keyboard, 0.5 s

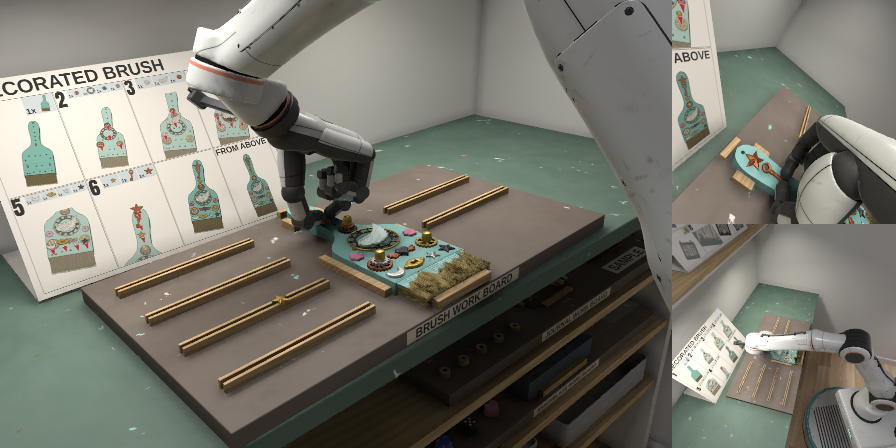R -30 366 820, 5 100 2, 73 -5 68, 0, tips 25 54 154, 26 80 156, 9 64 89, -14 61 79, -31 59 72. Base. Camera 1205, -2 41 91, 100 4 0

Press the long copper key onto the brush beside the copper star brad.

> a2 r2 w1
